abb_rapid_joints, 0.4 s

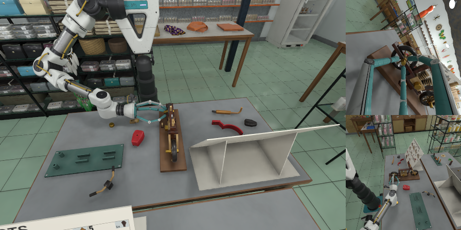R joints 24 49 -62 114 136 -27 -37, 369 86 864, 9 99 -10, 87 -3 50, 29, tips 0 -21 199, 18 11 199, -18 10 199. Torso joints 393. Base. Camera 961 45 1411, -71 10 -69, 14 99 0
MoveAbsJ [23.9,49.2,-61.9,114.4,135.6,-26.9,-36.6], vmax, fine, tool0;
g_MoveTo 28.8;
Set_thumb [0.0,-20.6,199.3];
Set_index [18.0,10.8,199.4];
Set_middle [-18.0,10.4,199.3];
Set_torso [393.4];
Set_base [0.0,0.0,0.0];

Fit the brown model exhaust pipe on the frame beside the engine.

MoveAbsJ [22.5,50.9,-60.0,114.7,136.9,-28.6,-37.7], vmax, fine, tool0;
g_MoveTo 27.7;
Set_thumb [0.0,-20.6,199.2];
Set_index [17.6,10.5,199.4];
Set_middle [-17.7,10.1,199.3];
